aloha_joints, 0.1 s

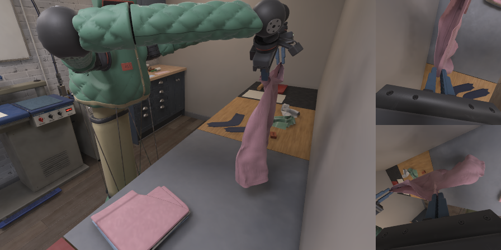R joints 107 37 -99 80 -51 70 -142, 916 -116 556, 0 57 -82, -1 -82 -57, 3. L joints 111 43 -99 89 -79 77 -46, 914 223 557, 26 -17 -95, -97 0 -26, 11. Torso joints 840. Base. Camera 1043 -835 709, -46 76 -45, 85 52 0
[1.930, 0.749, -1.736, 1.545, -1.380, 1.344, -0.801, 0.10, 1.869, 0.651, -1.730, 1.396, -0.886, 1.227, -2.470, 0.03, 0.840, 0.000, 0.000, 0.000]

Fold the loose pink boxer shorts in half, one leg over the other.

[1.930, 0.749, -1.736, 1.545, -1.380, 1.344, -0.800, 0.05, 1.868, 0.655, -1.728, 1.396, -0.886, 1.230, -2.474, 0.00, 0.840, 0.000, 0.000, 0.000]
